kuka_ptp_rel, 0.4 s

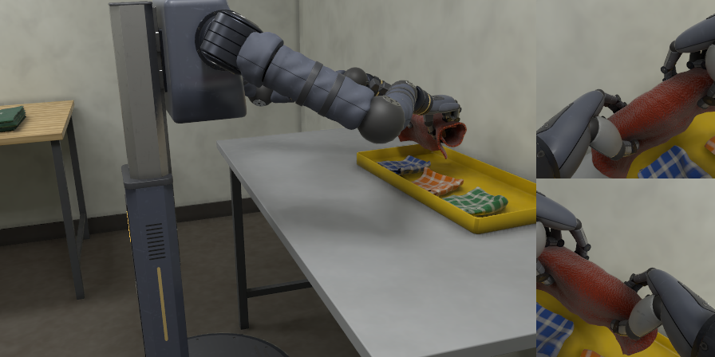R joints 58 27 -73 88 7 -46 73, 691 -39 154, 45 23 -86, 87 12 48, 44, tips 17 13 125, 24 73 126, 7 71 125, -10 43 56, -22 42 51. L joints 44 28 -52 92 8 -47 55, 688 90 155, 45 -21 -87, -88 8 -48, 44, tips 15 -16 125, 24 -76 125, 7 -74 125, -10 -43 56, -22 -42 51. Torso joints 731. Base. Camera -186 -1351 530, 26 91 -32, 96 -28 -4

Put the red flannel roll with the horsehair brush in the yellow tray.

R: PTP_REL {A1 0.25, A2 -1.67, A3 0.25, A4 -4.07, A5 -0.62, A6 2.60, A7 -0.38}
R: GRIP(29.5)
L: PTP_REL {A1 0.90, A2 -1.37, A3 -0.03, A4 -3.91, A5 -0.26, A6 2.69, A7 -0.62}
L: GRIP(29.4)
SET_base({forward 0.0, left 0.0, turn_left 0.05})
